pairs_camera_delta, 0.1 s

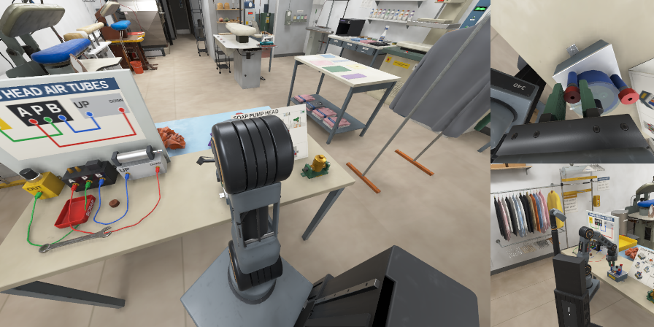R -78 73 690, -1 71 71, 4 -71 71, 26. Base. Head -48 45. Camera 665, 0 -70 -71

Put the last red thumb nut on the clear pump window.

position x=+2 y=-1 z=+0 rotation rx=-0.5 ry=+20.7 rz=+20.3 grip=-11 | base forward=+0 left=+0 turn_left=+0.0 | head pan=+0.1 tilt=+0.0
